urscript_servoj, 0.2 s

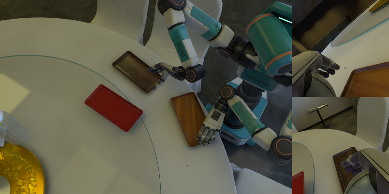R joints -1 125 15 144 -106 109 37, 403 -426 925, 66 -49 -57, -67 -73 -14, 93, tips 15 -10 122, 21 103 119, 4 105 123, -13 105 119, -28 101 98. L joints 99 6 -97 126 27 -115 109, 470 -101 804, 41 0 -91, -91 0 -41, 93, tips 14 8 122, 21 -103 119, 4 -105 123, -13 -106 119, -28 -102 98. Torso joints 194. Camera 980 -50 2049, -38 -27 -89, -54 84 -3
servoj([-0.0217, 2.1750, 0.2597, 2.5111, -1.8443, 1.8946, 0.6380]) # right
rq_move(0) # right
set_thumb([0.015, -0.010, 0.122]) # right
set_index([0.021, 0.103, 0.119]) # right
set_middle([0.004, 0.105, 0.123]) # right
set_ring([-0.013, 0.105, 0.119]) # right
set_little([-0.028, 0.101, 0.098]) # right
servoj([1.7266, 0.1010, -1.6866, 2.2018, 0.4627, -2.0057, 1.9052]) # left
rq_move(0) # left
set_thumb([0.014, 0.008, 0.122]) # left
set_index([0.021, -0.103, 0.119]) # left
set_middle([0.004, -0.105, 0.123]) # left
set_ring([-0.013, -0.106, 0.119]) # left
set_little([-0.028, -0.102, 0.098]) # left
set_torso([0.194])

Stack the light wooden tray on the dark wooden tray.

servoj([-0.0233, 2.1777, 0.2644, 2.5094, -1.8408, 1.8941, 0.6381]) # right
servoj([1.7261, 0.0996, -1.6903, 2.2035, 0.4608, -2.0039, 1.9066]) # left
set_thumb([0.016, 0.020, 0.119]) # left
